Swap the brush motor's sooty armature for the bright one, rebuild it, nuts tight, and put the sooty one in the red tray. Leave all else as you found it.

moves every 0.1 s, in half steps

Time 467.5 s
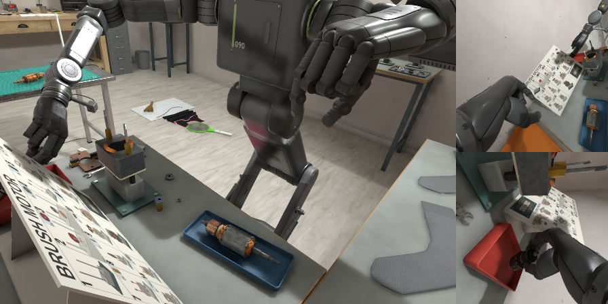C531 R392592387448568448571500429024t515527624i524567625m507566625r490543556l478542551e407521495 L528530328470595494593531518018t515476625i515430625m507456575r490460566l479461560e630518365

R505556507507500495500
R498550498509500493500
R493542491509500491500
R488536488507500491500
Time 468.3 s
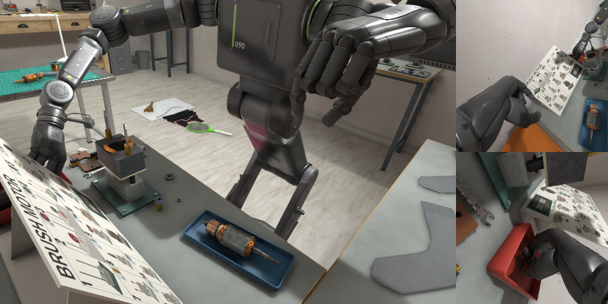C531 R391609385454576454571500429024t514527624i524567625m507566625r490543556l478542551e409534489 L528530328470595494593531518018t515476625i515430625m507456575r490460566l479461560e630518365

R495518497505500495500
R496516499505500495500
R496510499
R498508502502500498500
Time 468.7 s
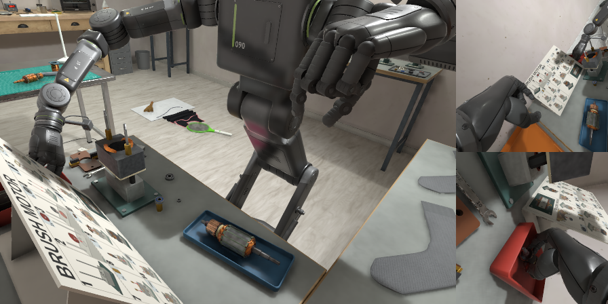C531 R390611384456578456571500429024t514527624i524567625m507566625r490543556l478542551e410536487 L528530328470595494593531518018t515476625i515430625m507456575r490460566l479461560e630518365

Rt505526491i498485495m499488496
hold
hold
Rt502514497i499492498m499494498
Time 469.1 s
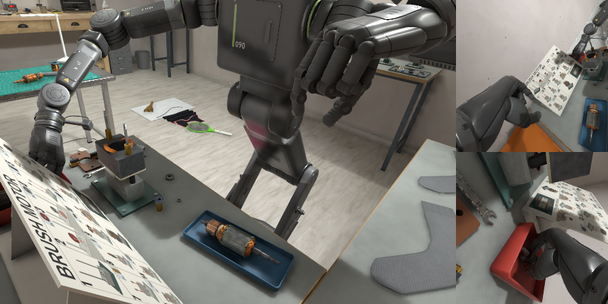C531 R390612384456578456571500429024t514527624i523567625m507566625r490543556l478542551e410536487 L528530328470595494593531518018t515476625i515430625m507456575r490460566l479461560e630518365

Rt499500500i500500501m501500500
Rt500499500i500501500m500501500
Rt500499500i500502500m501502501
Rt500499499i500502499m500502500
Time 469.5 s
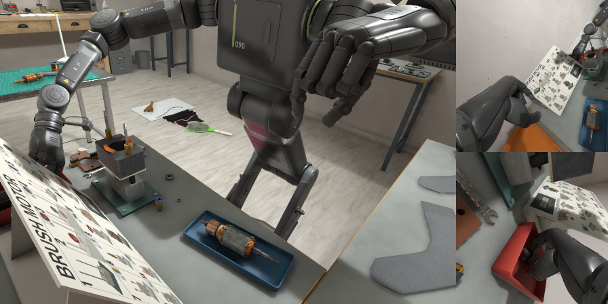C531 R390612385456579456571500429030t514523625i523569626m507568625r490543556l478542551e410536487 L528530328470595494593531518018t515476625i515430625m507456575r490460566l479461560e630518365

Rt500499500i500503500m500503500
Rt501493500i500508500m500509500r500498504l500499503
Rt501490500i500508500m499509500r500499504
Rt501492500r500498507l501498506
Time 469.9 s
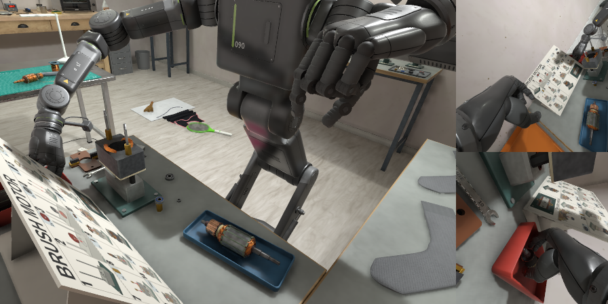C531 R390613384456579456571500429045t514516624i524577625m507576625r490542559l478541553e410537486 L528530328470595494593531518018t515476625i515430625m507456575r490460566l479461560e630518365

Rt501497500l501499503
Rt501501500r500500504
Rr500500502l500500502
Rt500501500r500500502
Rr500500502
Rr500500502l500500502
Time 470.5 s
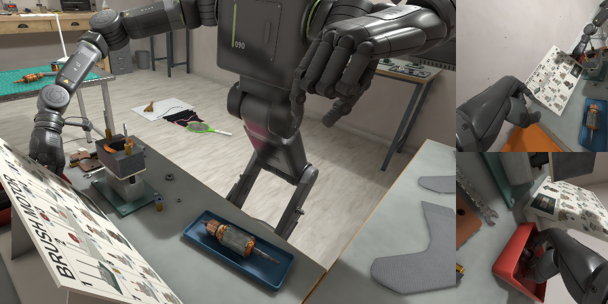C531 R390613384456579456571500429047t515516624i524578625m506578625r490541565l478540558e410537486 L528530328470595494593531518018t515476625i515430625m507456575r490460566l479461560e630518365

hold
R500488502l501500501
R503468504
R505448507
R506434509
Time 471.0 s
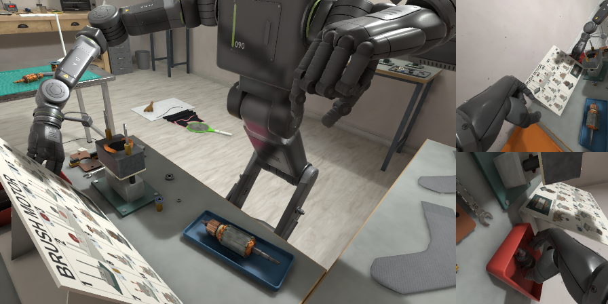C531 R391608385456579456571500429047t515516624i524578625m506578625r490541566l479540559e409532488 L527530328470595494593531518018t515476625i515430625m507456575r490460566l479461560e630518365

R508430511
R508426513498500502500
R517424528493498507500
R524422549484496515500
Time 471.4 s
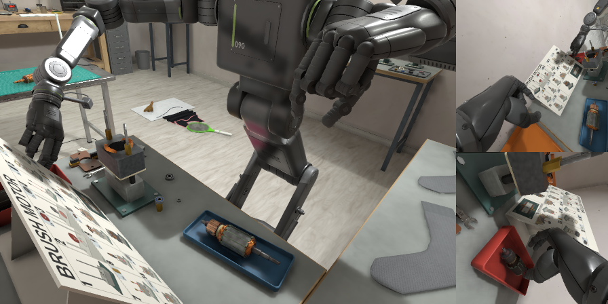C531 R392596387455578456571500429047t515516624i524578625m506578625r490541566l479540559e407520493 L528530328470595494593531518018t515476625i515430625m507456575r490460566l479461560e630518365

R534424572475492522500
R542428584468490527500
R550426583468498515500
R558424570474512492500
